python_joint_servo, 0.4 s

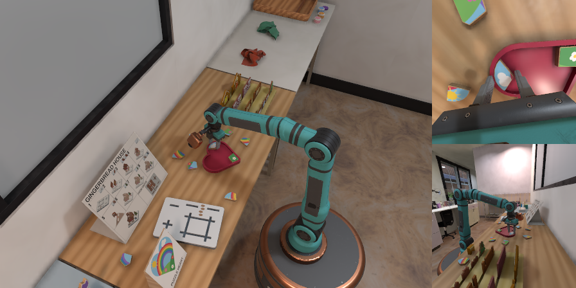R joints 27 3 104 0 73 -78, 605 -280 33, 0 0 -100, -78 63 0, 45. Base. Camera 454 975 1453, 7 -66 -75, -99 -12 1
arm.servo_j([0.476, 0.044, 1.816, 0.002, 1.280, -1.369])
arm.gripper.move(0.045)
base.move(0.000, 0.000, 0.000)

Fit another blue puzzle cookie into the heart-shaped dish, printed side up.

arm.servo_j([0.477, 0.042, 1.801, 0.021, 1.292, -1.375])
arm.gripper.move(0.063)
